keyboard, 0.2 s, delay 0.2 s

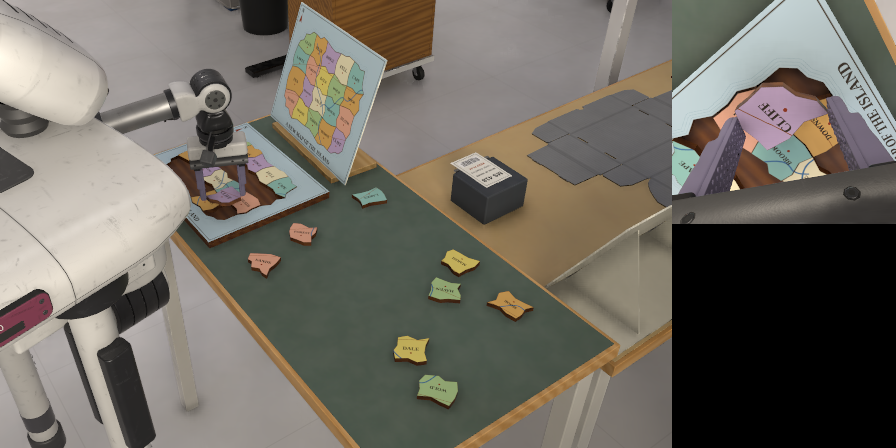R -231 906 1246, 0 100 0, -98 0 -19, 67. Base. Camera 973, 0 62 78, 100 1 0

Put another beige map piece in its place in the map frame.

> a1 f9 x10
